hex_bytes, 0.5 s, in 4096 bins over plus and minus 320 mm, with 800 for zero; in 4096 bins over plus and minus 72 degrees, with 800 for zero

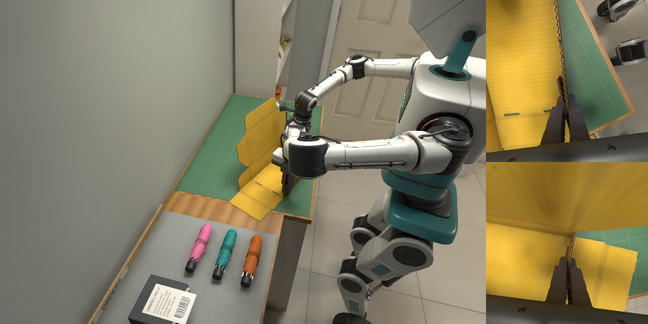R 218 812 1003, -9 99 8, 59 -1 81, 4. L 173 825 784, 0 100 1, 81 0 -59, 7. Base. Camera 851, 1 66 75, 100 -1 0

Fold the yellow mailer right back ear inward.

7F880188F7F77FC804F89800800800800800800FFF800800800
